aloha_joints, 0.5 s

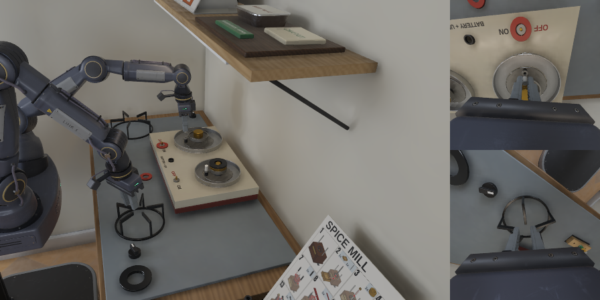R joints -45 21 -61 118 10 40 -56, 403 -260 117, 15 10 -98, -57 82 0, 23. L joints -12 62 -4 35 -17 83 2, 671 136 151, 5 -1 -100, 17 99 0, 10. Torso joints 473. Base. Camera 348 -1190 827, 31 81 -50, 94 -33 4
[-0.203, 1.080, -0.062, 0.619, -0.293, 1.454, 0.031, 0.09, -0.782, 0.365, -1.073, 2.052, 0.177, 0.706, -0.986, 0.21, 0.473, 0.000, 0.000, 0.000]

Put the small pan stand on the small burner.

[-0.203, 1.079, -0.062, 0.620, -0.294, 1.453, 0.032, 0.00, -0.754, 0.365, -1.060, 2.081, 0.163, 0.684, -1.027, 0.21, 0.473, 0.000, 0.000, 0.000]
